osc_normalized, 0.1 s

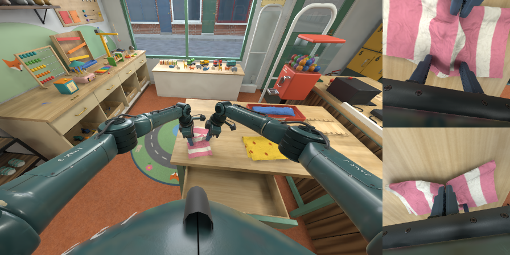R 584 -73 833, 0 25 -97, -100 4 1, 2. L 586 17 815, -1 -21 -98, -100 4 0, 54. Base. Head 2 44. Camera 111 3 1367, 72 3 -69, 4 -100 0

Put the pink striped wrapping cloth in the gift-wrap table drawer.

[0.000, 0.000, 0.000, 0.000, 0.000, 0.000, 0.98, 0.000, 0.000, 0.000, 0.000, 0.000, 0.000, 0.02, 0.000, 0.000, 0.000, 0.000, 0.000]
